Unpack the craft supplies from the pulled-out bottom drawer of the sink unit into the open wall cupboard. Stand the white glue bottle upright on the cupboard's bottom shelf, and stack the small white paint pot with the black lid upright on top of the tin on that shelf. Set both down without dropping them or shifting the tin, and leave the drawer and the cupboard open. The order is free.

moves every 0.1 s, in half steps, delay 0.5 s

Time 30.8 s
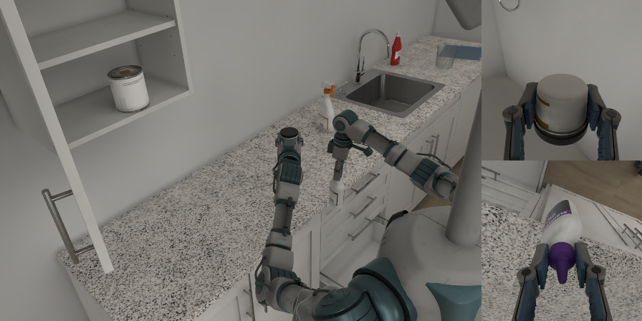C533 R564723562492600502464499407029e619690504 L519674548510500600400499510050e497708421

B532504504
B544507505
B551509506
B552510506
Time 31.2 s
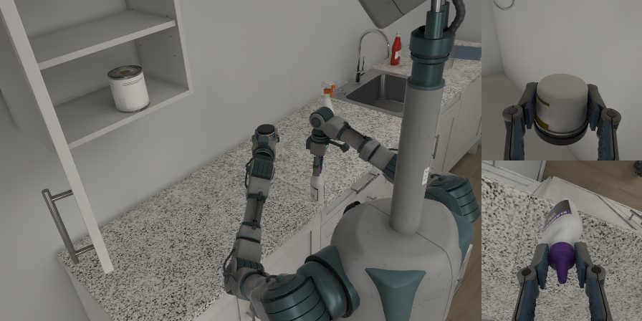C533 R549722569494600503463500407029e609690511 L504674556512500599401501512050e484708430

B547509506
B537507505
B522503503
hold
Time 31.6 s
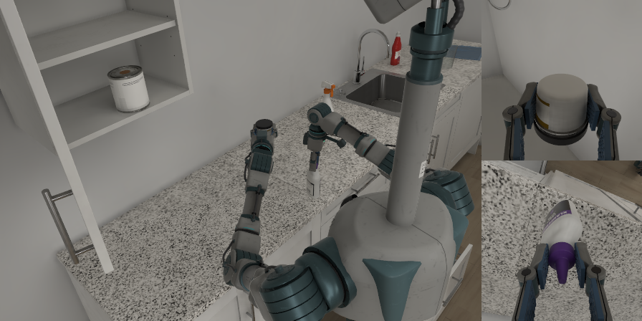C533 R544722579492600503463499407029e599690521 L500673565510500599401499510050e477707440

hold
hold
hold
hold
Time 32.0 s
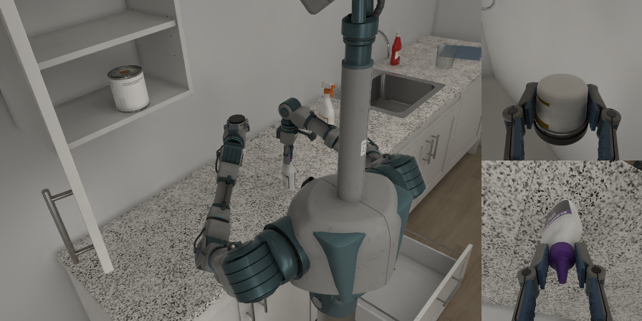C533 R522723594494600502465500406029e582690536 L477674579509500600400500509050e460708452

hold
hold
hold
hold
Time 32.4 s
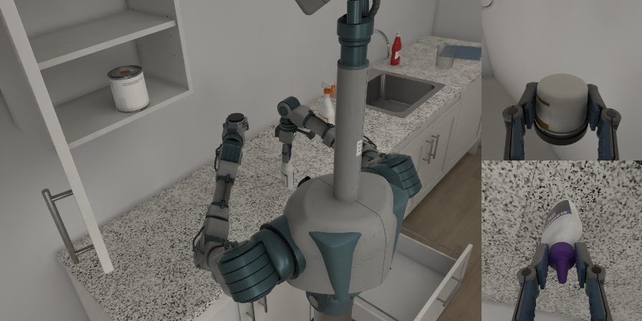C533 R523722594493600503465500406029e582691538 L479673579508499600400500508050e460708454

L502496495
R486496496 L489484488500494500500
R449496489 L459450463500482500500
R418496483502502499500 L432422441500472500500
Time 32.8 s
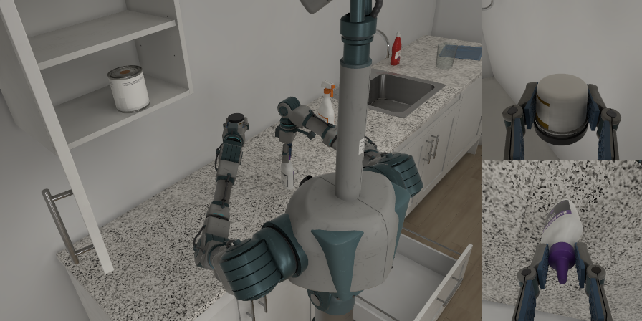C533 R523723595493600502465499406029e581690538 L478674580508500600400500508050e460708454

R406496478 L420412432500466500500
R406496478503502501500 L420410432502464499500
R408496477 L423408433502464499500
R412494472500502500500 L425408433500464500500
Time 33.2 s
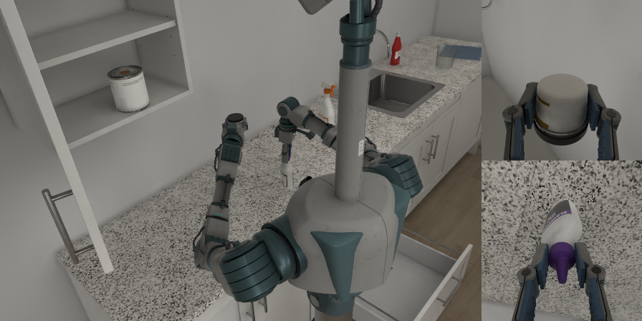C533 R521722595493600502465500406029e580690538 L477672579507500600400500507050e460708453

R414492467500504500500 L428408434500464500500
R417490461 L431406435502464499500e484452525
R418490453501502502500 L431404435502464499500
R420488445 L431404435500464500500
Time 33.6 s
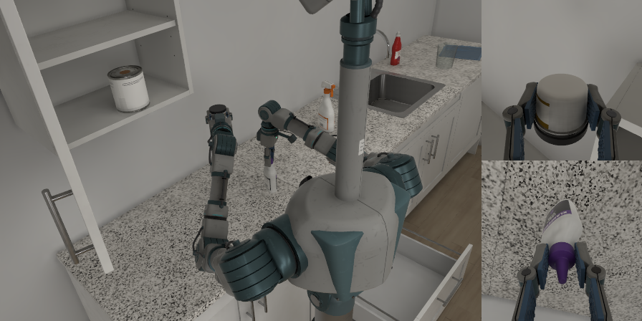C533 R502723591493600503464500407029e564688537 L462655566484500599401500484050e460708453

R423486437501502502500 L434404436500464500500
R423484433 L435404438500464500500
R424482427500502500500 L435406438500466500500
R426482422500502500500 L434418454500472500500
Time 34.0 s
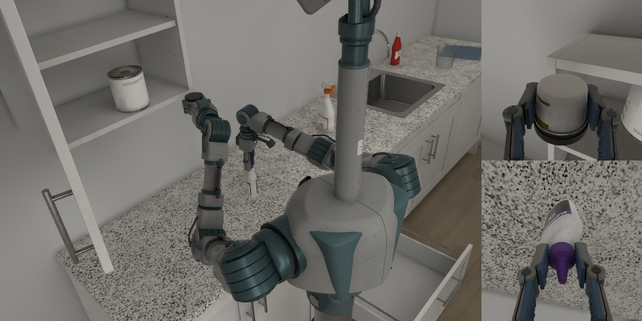C533 R483723585494600502462500407029e548683533 L446636553459500591409500459050e457701457

R426482422 L433446490501482502500
R438484436501502502500 L445474516501490502500
R469490464 L471490513
R496494488
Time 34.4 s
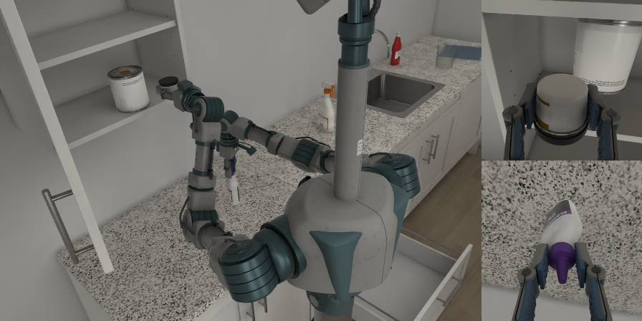C533 R465721573493600503461500408029e535680526 L431616540436500577423500436050e453686463

R508494498500500500500
hold
hold
hold
